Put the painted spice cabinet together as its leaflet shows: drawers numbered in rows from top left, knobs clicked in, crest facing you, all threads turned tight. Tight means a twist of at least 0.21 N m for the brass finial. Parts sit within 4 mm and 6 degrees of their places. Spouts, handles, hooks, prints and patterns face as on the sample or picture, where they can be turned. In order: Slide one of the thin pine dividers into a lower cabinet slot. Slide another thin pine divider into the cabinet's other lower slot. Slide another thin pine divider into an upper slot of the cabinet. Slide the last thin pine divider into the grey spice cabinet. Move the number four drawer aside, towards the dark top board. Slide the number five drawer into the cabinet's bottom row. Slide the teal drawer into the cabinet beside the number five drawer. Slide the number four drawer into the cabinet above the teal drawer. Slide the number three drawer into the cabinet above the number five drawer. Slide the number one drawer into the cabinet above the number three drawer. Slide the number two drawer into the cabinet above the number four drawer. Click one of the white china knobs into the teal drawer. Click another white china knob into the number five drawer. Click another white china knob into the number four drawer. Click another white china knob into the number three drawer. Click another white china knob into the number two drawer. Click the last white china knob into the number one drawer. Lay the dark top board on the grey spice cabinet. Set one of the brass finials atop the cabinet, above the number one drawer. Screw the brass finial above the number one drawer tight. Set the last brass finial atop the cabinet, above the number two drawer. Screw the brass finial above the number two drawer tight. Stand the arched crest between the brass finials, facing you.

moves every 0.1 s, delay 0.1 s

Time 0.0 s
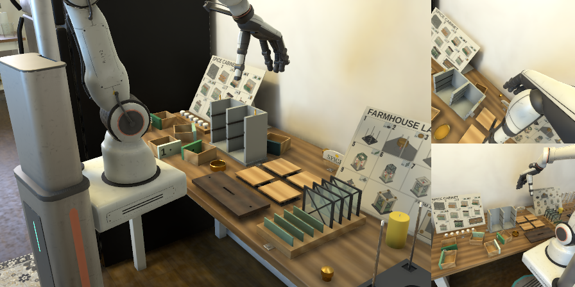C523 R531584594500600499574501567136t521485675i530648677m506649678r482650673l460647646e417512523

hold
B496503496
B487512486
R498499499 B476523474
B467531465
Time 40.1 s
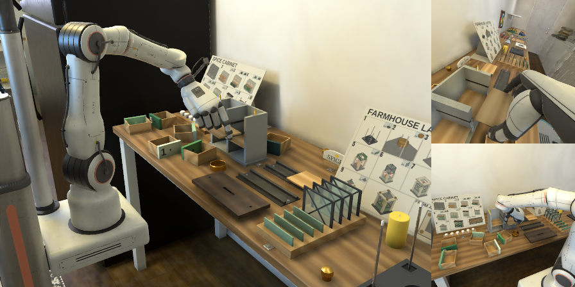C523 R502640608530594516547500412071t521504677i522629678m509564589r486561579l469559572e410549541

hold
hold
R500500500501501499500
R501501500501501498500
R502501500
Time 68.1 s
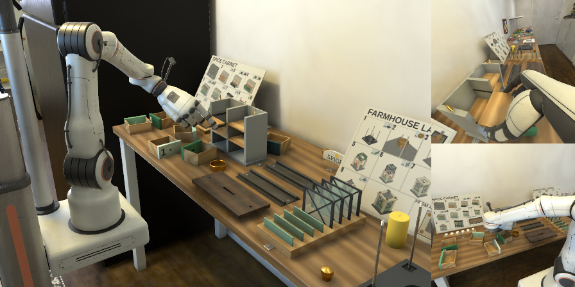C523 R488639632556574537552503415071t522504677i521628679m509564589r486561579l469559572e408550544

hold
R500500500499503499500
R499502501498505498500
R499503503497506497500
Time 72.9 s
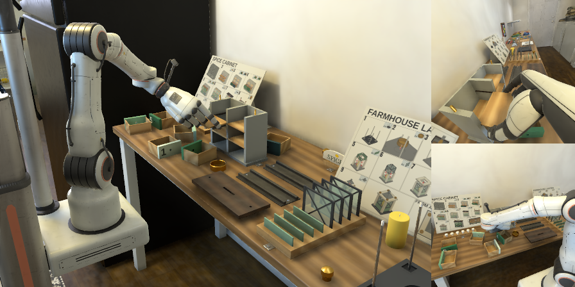C523 R492641635560572534549500413071t522504677i521629678m509564589r486561579l469559572e409551551

R501499499
R505499501
R508499504
R510500505
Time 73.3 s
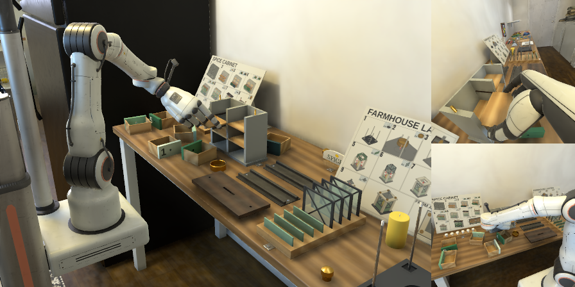C523 R492640635560572534549500413071t522504677i521629679m509564589r486561579l469559572e410551551

R509500505
R506499503501500500500t500517500
hold
hold
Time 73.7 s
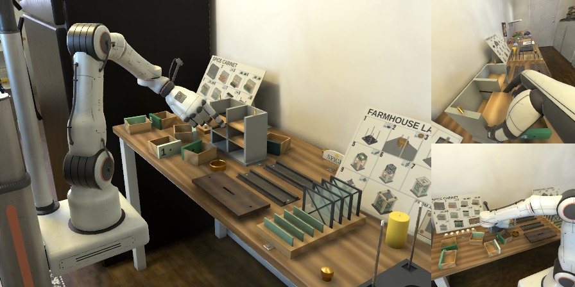C523 R496641637560572534549500413071t522504677i521629679m509564589r486561579l469559572e411552554

hold
Rt500509501i501491501
Rt500500501i500499500
Rt500499500i500501500
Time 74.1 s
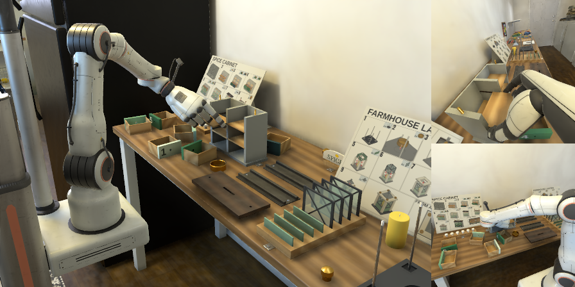C523 R496641637560572535549501413072t521504677i521629679m509564589r486561579l469559572e411552554

Rt500499500i500501500
Rt500498499i500502500
Rt500498500i500502500
Rt500492500i500508500m500498506r500498505l501498504
Rt500493500m500497510
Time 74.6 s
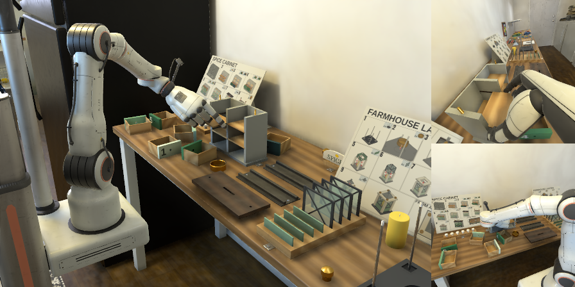C523 R496641638560572535549501413077t521500677i521633678m509564589r486561580l469559572e411551554

Rm500497511r500497509l501498508
Rt500498500m500500509r500499506l501498506
R493499494m500501506r500500505l500500504
R481499486m499501504r500500503l500500502
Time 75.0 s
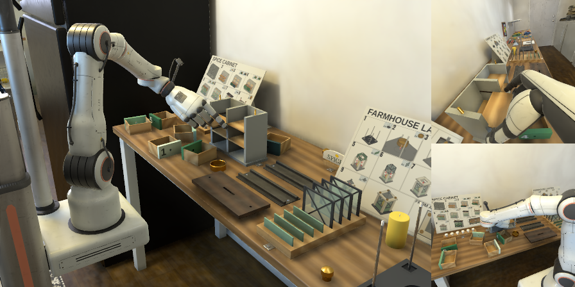C523 R496641637560572535549501413086t521493677i521639678m509561602r486558589l470556581e411551554

R472499480r500500503l500500503
R471499477m500500501
R481501474502502501500r500499502l501500502
R499503470503503503500l501500501
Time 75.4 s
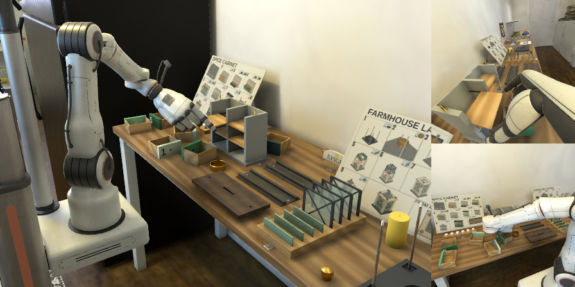C523 R485640629560572535549501413087t521493677i521639678m509562605r486558592l469556584e407550545

R511505469504504503500r500499501
R517505471505504503500
R517503482503503502500
R516501496501502501500
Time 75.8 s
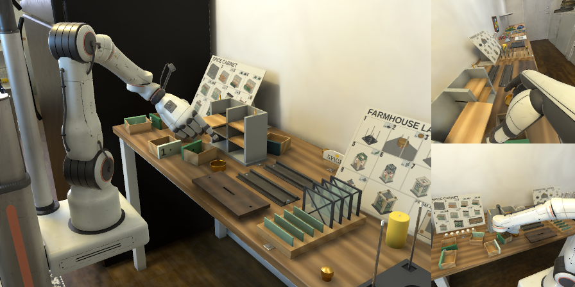C523 R489643617559571537545509411087t521493677i521639678m509562605r486557594l470556584e406549535

R515500506
R515500509
R514499509500500500500
R514500508
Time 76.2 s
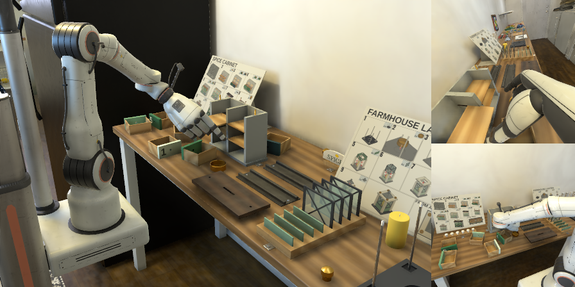C523 R496643619559572536544509411087t521493677i521639678m509562605r486557594l470556584e407549538

R514499508
R514499508
R512499506
R509500505
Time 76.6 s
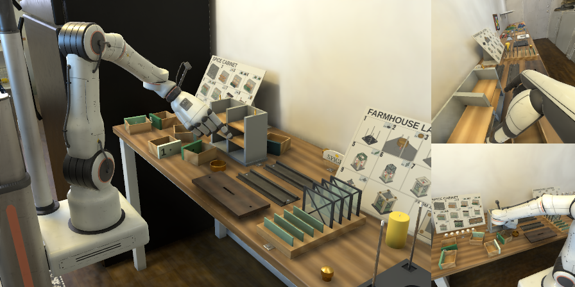C523 R502643623559572536544510411087t521493677i521639678m509562605r486557594l470556584e409549543

R506500503
hold
hold
hold
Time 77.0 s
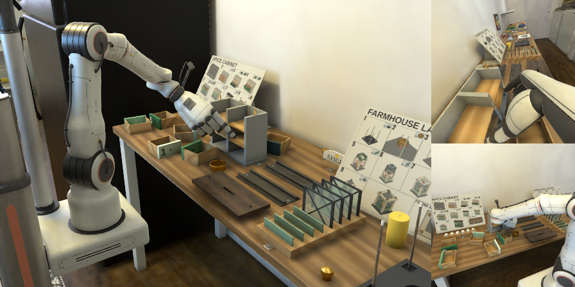C523 R504643625559572537544510411087t521493677i521639678m509562605r486557594l470556584e411550546

hold
R489499493500501501500t500501500i500499500
R480499487500503502500t500503500i500496500
R481500490500507505500
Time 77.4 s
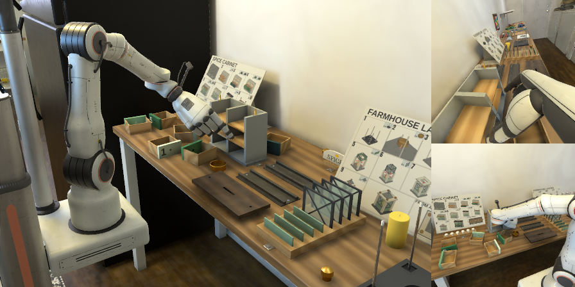C523 R501643623559573536543510410085t521494677i521638678m509562605r486557594l470556585e410550544

R487502497500512508500t500503499i500497499
R491503501500515511500t500502499i500497499
R492503502500515511500t500503500i500498500
R493503502501515511500t500507501i500493501m500500499r500500499l500500499
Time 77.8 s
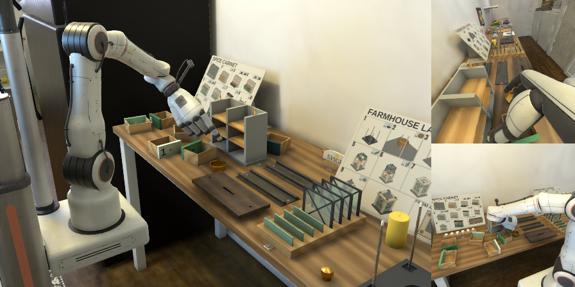C523 R495644621555579526524515404079t521498676i521633678m509562605r486557594l470556585e411550547

R493503501501514511500t500502500i500500501m500500501r500500501l501500500
R493502501500514511500i500502500
R493503501500515511500m500500501r500500501l500500501
R493503501500515511500
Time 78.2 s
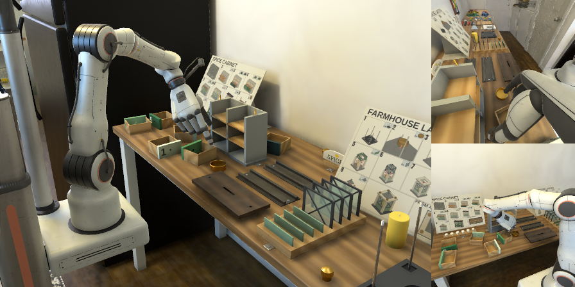C523 R491646622546587515500517401076t521500677i521633678m509562606r486557594l470556584e415552555

R493503500501514511500
R494503500501514510500
R493503500501515511500
R493503500500514511500
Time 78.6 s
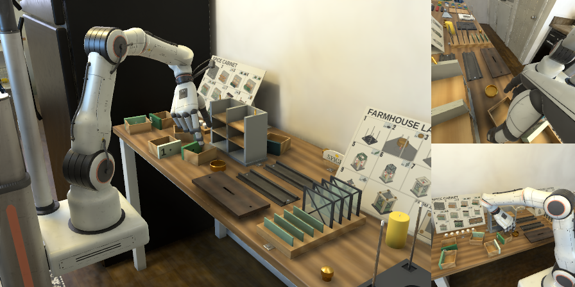C523 R487648622534594507475516404076t521500676i521633678m509562606r486557594l469556585e420555562

R494503500500514511500
R494503500501514511500
R494503500501514510500
R493503499500514510500
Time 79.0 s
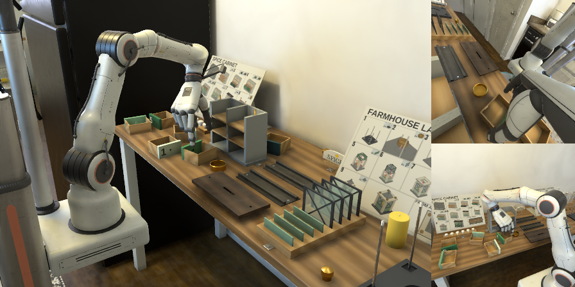C523 R483650622519598502453511412076t521500676i521633678m509562606r486557594l469556585e427559568

R493504499500514510500
R493504499501515511500
R494503499501514510500
R496502498501508506500
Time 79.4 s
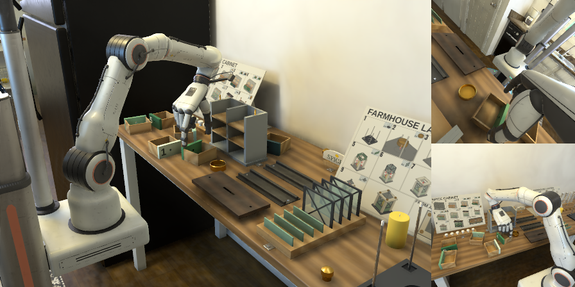C523 R479651622504600499434502425076t521500676i521633678m509562606r486557594l469556585e433563571

hold
hold
R500499499500500500500
hold
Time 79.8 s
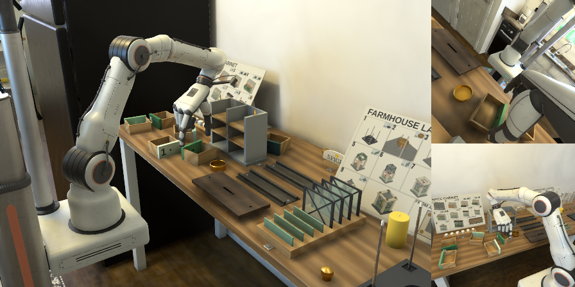C523 R478652622500600500430500428076t521500676i521633678m509562606r486557594l469556585e435564571

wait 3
R499499498
R499499497
hold
hold
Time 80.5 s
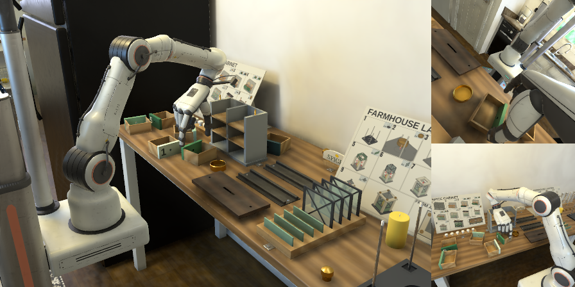C523 R478652622500600500430500428076t521500676i521633678m509562606r486557594l469556585e435564571

hold
R501507502
R502515505500501500500
R502517505
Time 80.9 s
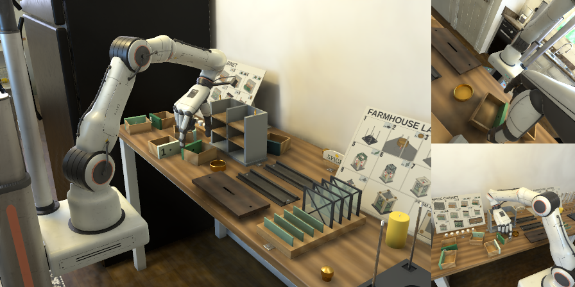C523 R478653623500600500430500428076t521500676i521633678m509562606r486557594l469556585e435564571

R501513502
R500511499501500500500
R500510498
R500510499
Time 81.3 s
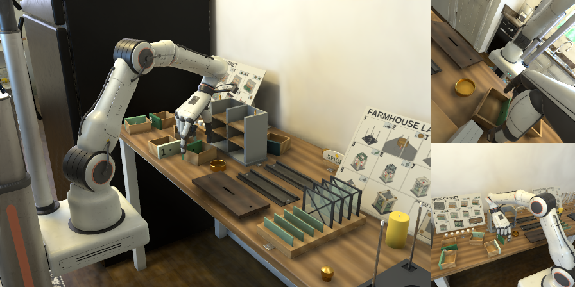C523 R479660624500600499430500429076t521500676i521633678m509562606r486557594l469556585e437566574

R500509499
R499505499
R499501498
hold
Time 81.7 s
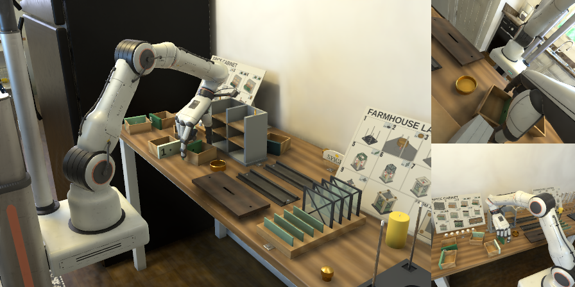C523 R479664624500600500430500429076t521500676i521633678m509562606r486557594l469556585e438567575

hold
Rt500504500i500498500
Rt500509500i500493500
Rt500512500i500489500
Rt500505500i500490500
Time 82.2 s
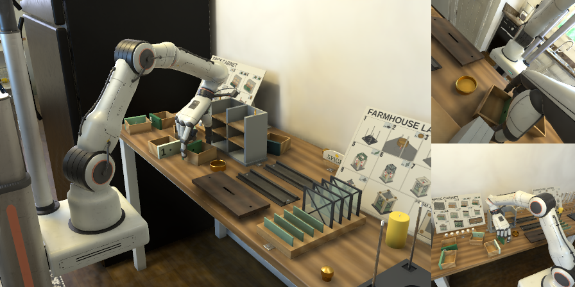C523 R479664624500600500430500429068t521506677i521628678m509562606r486557594l469556585e438567575

Rt500499500i500501500
Rt500510500i500492500m500500498r500500498l501500498
Rt501522500i501482500m500499495r500500496l501500496
Rt501529498i502472498r500500496
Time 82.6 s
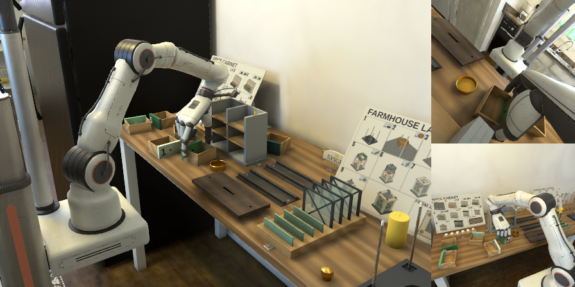C523 R479664624500600500430500429062t521510677i521625678m509562605r486557593l470556584e438567575

Rm500500495r500500496l501501496
Rt501529497i502470498m500500495r500500496l501501496
Rr500500496
Rm500500496r500501496l500501497
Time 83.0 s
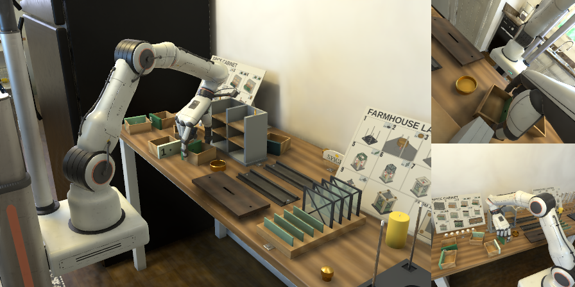C523 R479664624500600500430500429060t521511677i521624678m509561598r486557588l470557579e438567575

Rm500500496r500501496l500501497
R500497499
R500487499m500500496r499501496l500501497
R498478497
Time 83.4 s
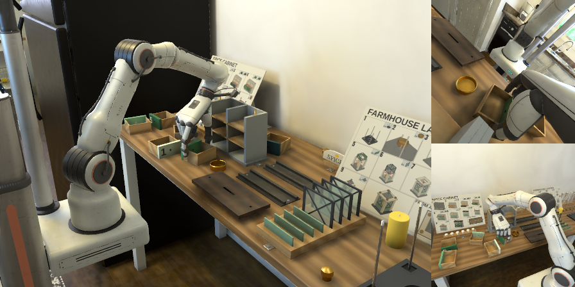C523 R479664624500600500430500429060t521511677i521624678m509561594r486557584l470558575e438567575

R491478486m500501497r499502498l500501498
R485484473
R479492462m500502499r500502499
R476498457
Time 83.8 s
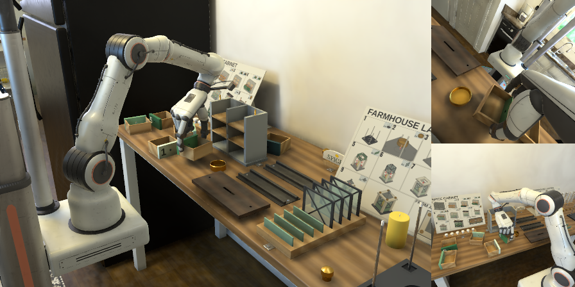C523 R476656619500600500430501429061t521511677i521624678m509562590r486559581l469559573e433562568

R477503461499501501500r500502499
R482506469
R489510480
R496512492
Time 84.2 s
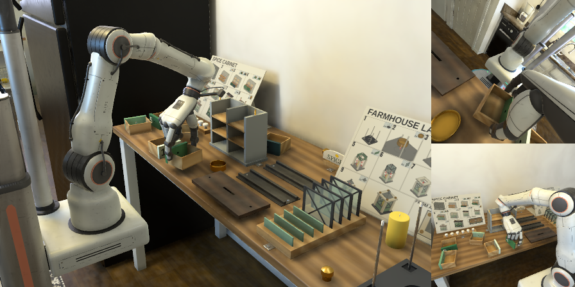C523 R466657602501600501429501429061t521511677i521624678m509564589r486561580l469559573e424554556

R499508498
hold
hold
hold
R500500499
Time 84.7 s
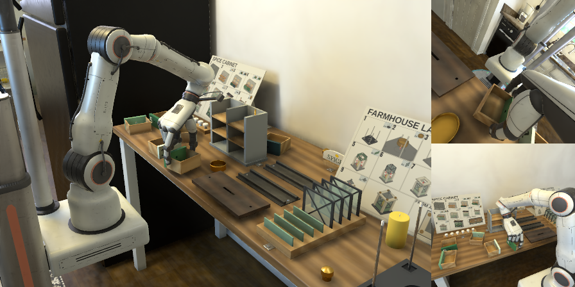C523 R465660601500600500429500429061t521511677i521624678m509564589r486561580l469559573e424554556

hold
R500500499
R500502500500500499500
R500503500
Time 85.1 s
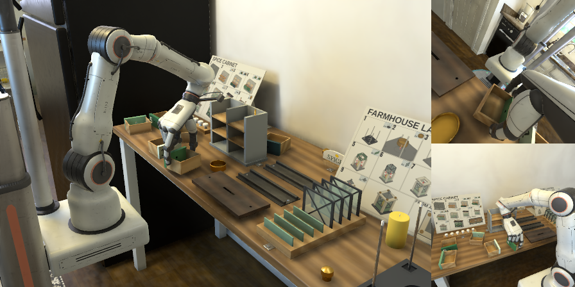C523 R466661601500600500429500429061t521511677i521624678m509564589r486561580l469559573e425554556

R500504500
R500504500
R500504500500501499500
R500503500
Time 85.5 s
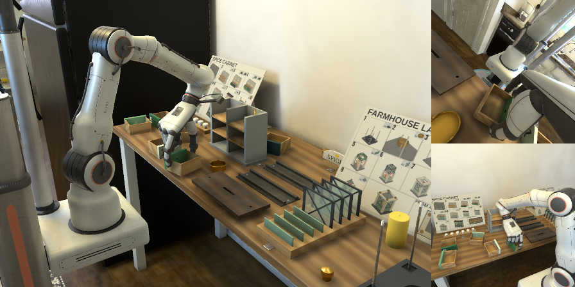C523 R466663601501600499429500429061t521511677i521624678m509564589r486561580l469559573e425555557

R500503499
R500504499
R500504499
R500499499
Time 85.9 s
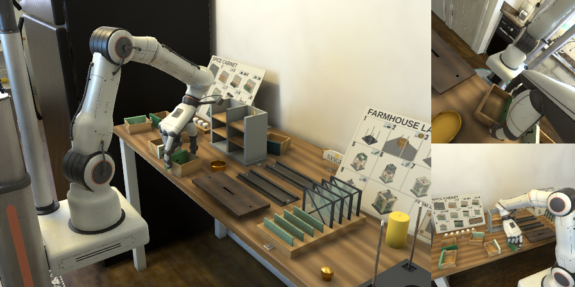C523 R466664602501600499429500430061t521511677i521624678m509564589r486561580l469559573e425555558

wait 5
Rt501520499i501479499
Rt500506500i500494500
Rt500499500i500501500
Rt500499500i500501500
Rt500498500i500502500
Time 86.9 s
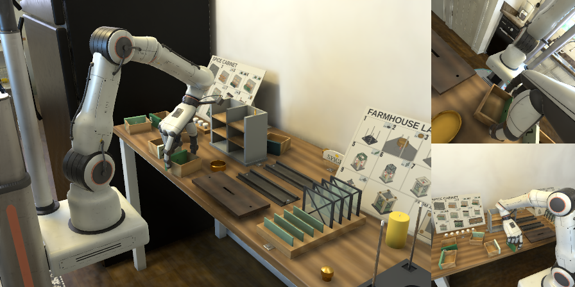C523 R466664602501600499429500430065t521509677i521626678m509564589r486561580l469559573e425555558

Rt500498500i500502500
Rt500493500i500506500m500499503r500499502l500499502
Rt500493500m500499508
Ri500502500m500498510r500497508l501497507
Rm500499510r500498506l501498505
Rm500500507
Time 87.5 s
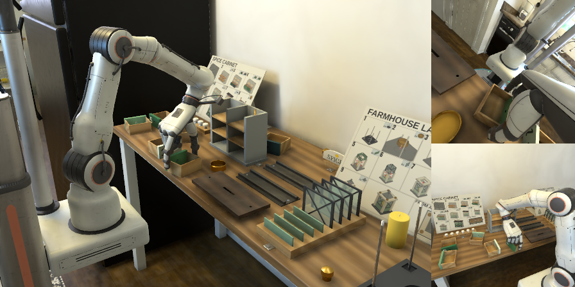C523 R466664602501600499429500430074t521502677i521632678m509562597r486559583l469557576e425555557

Rm500501505r500500503l500500502
Rl500500502
Rr500500503l501500502
Rr500500503l501500502
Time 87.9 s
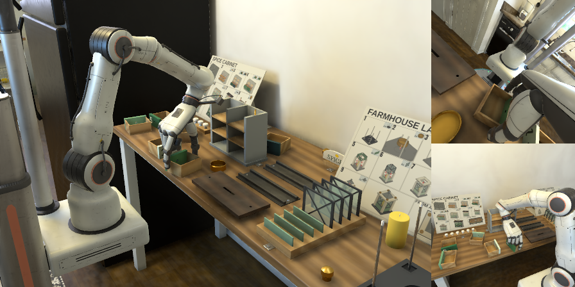C523 R466664602501600499429501430074t521501677i521631678m509562605r486558589l469556581e425555557

R500497499t501504500i501496500r500499504l501499504
R500487499t501509500i501491500
R499475500500499500500t500512500i500488500
R495467505500495499500t500512500i500487500
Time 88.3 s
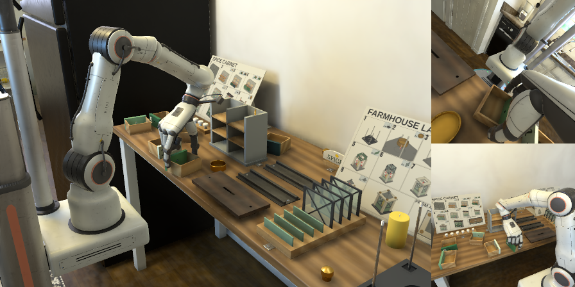C523 R466662602501600499429500430068t521505677i522627678m509562605r486557594l470555585e425555557

R489467512500491498500t500507500i500492500r500500499l500501499
R484475525500487497500t501522498i502479498m500500496r500501496l500501497
R482484536500484496500t500501500i500498500m500499500r499500500l501500500
R482492543499483496500t499501500i499497500r500500501l501500501
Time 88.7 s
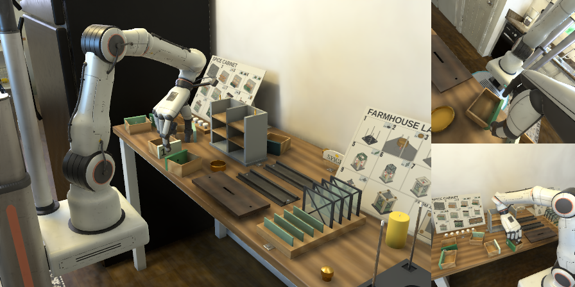C523 R463650605503600500436502424051t522516677i522614678m509562605r486557593l470556584e420553555

R482496546500482496500t499501501i499497501r500500502
R483498548500482496500t500511500i500489500
R484499548501483496500t500512500i500489500
R484500548501483496500t500510500i500495500m500501501
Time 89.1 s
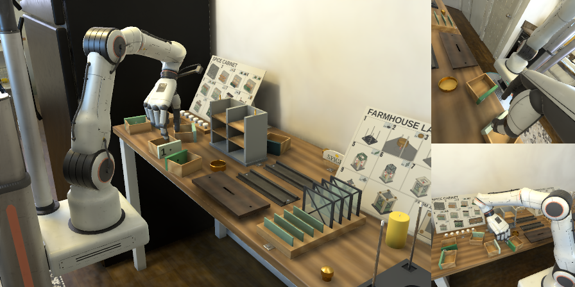C523 R455647627510599501460505408034t521527677i522603678m509561605r486557593l470556584e419557566

R484500548501482496500t500504500i500497500
R485500547501482495500t500503500
R486500546501482495500t501512497i501486497m500500498r500500498l500500498
R486501547501482496500t500501500i499499500m499500500r500500501l500499500
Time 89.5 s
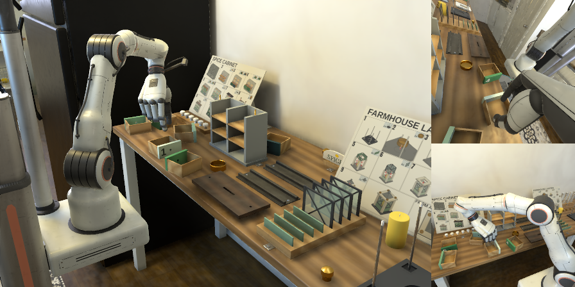C523 R449647646515599503482506402023t521535677i522597678m509562606r486557594l470556584e415564581

R488502546501482496500t501508499i501493499m500500498r500500499l500500499
R489502545501482495500t499495501i499506501m500500501r500500501l500500501
R489502543502482494500t500496501
R490503542502482494500
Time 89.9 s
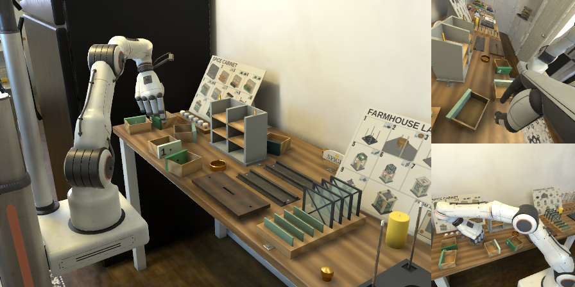C523 R444648669520598508512505401013t522542676i522590677m509562604r486557593l470555584e411574594

R491503542501482494500
R493504540501483494500
R493504541501482494500
R492504541501482494500
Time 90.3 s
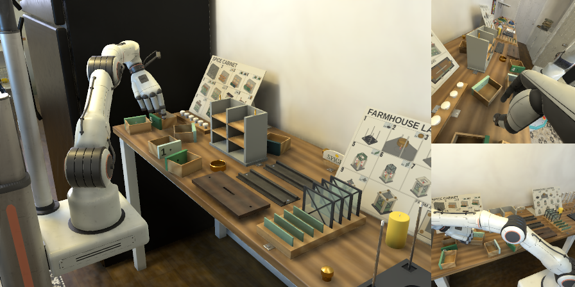C523 R440650687525596513537503407020t521537677i522595678m509562605r486557594l469555584e405585604

R493504536501484495500
R496502521501490497500
R500499507
hold
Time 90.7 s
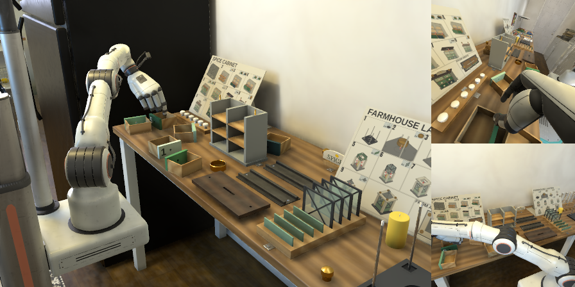C523 R438652702528594518556499417020t521537677i522595678m509562605r486557594l470555584e401597611

R500499500
hold
hold
hold
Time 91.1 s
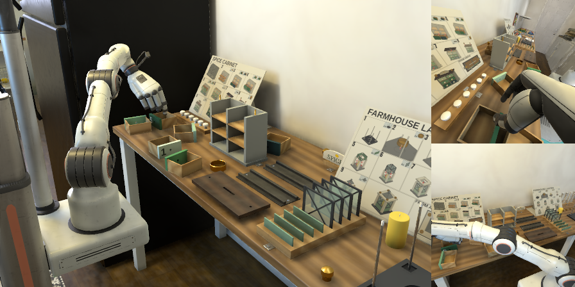C523 R438651702528594519557500418020t521537677i522595678m509562605r486557594l470555584e401597611

hold
hold
R501499499
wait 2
R500500499t500502500i500501501
R502508500t500507500i500496501
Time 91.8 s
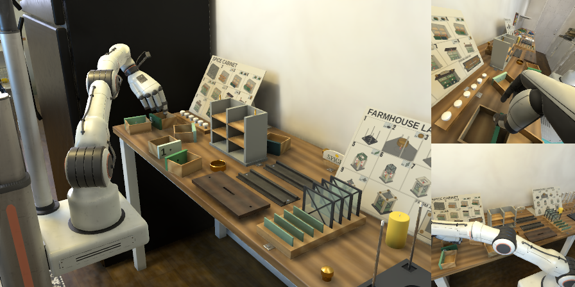C523 R438651703528594519557500418020t521537677i522595678m509562605r486557594l470555584e401597611

R504516501i501491500
R504517501t500506500i500493500
R502514500t500504500i500495500
R500511499501501500500t501508498i501492498m500500499r500500499l501500499
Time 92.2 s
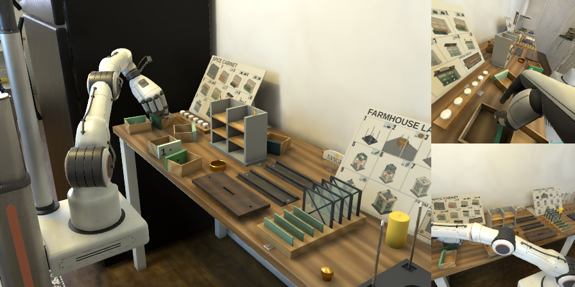C523 R439657703528594519557500418010t522544677i522588678m509562605r486557594l470555584e402599612

R500511499t500501500i500498500m499500500r500500501l501500500
R500511499t499500500
R500510498t499498501m500500501r500500501
R500506498
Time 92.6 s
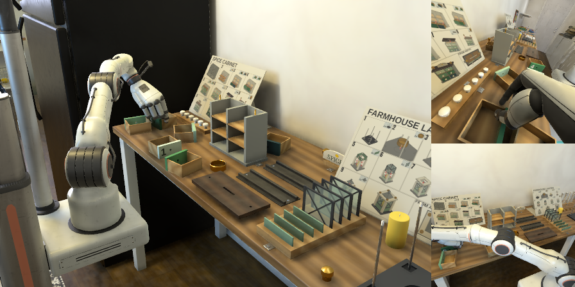C523 R440663704528594519556500417005t522547676i522585678m508562605r486557594l470555584e402600612

hold
hold
hold
Rt499504500i500496500
Rt500506500i501494500
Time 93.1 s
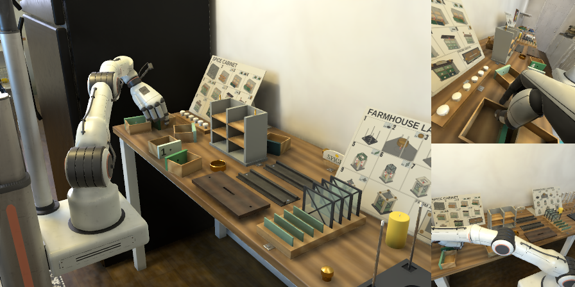C523 R440664703528594519556500417006t522547677i522586679m509562606r486557594l470555584e402599612

Rt500506500i501493500
Rt500506500i501493500
Rt500505500i501493500
Rt500505500
